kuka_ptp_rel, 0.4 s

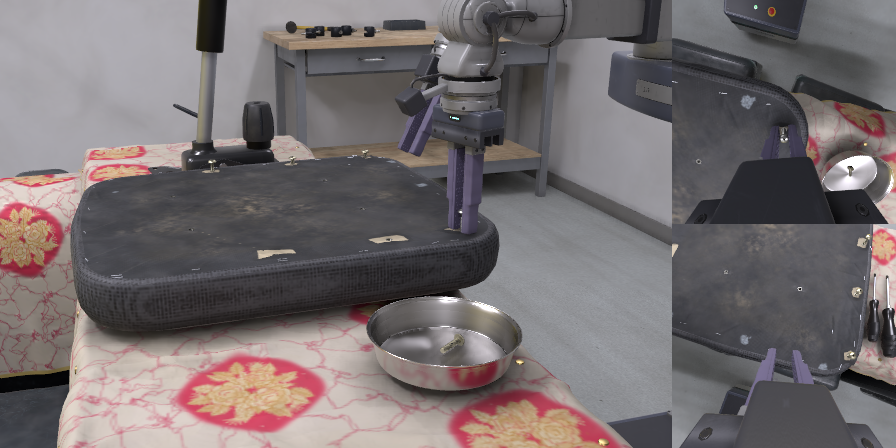R joints -12 21 25 0 -62 0, 596 -54 112, 46 10 -88, 21 -98 0, 22. L joints 6 95 95 0 -90 -167, 638 228 84, 0 0 -100, -32 95 0, 12. Torso joints 693. Camera 1019 1029 378, -25 -91 -32, -96 27 -1

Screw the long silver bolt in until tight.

L: PTP_REL {A1 -0.01, A2 0.4, A3 0.4, A4 0.04, A5 -0.10, A6 40.42}
L: GRIP(27.2)
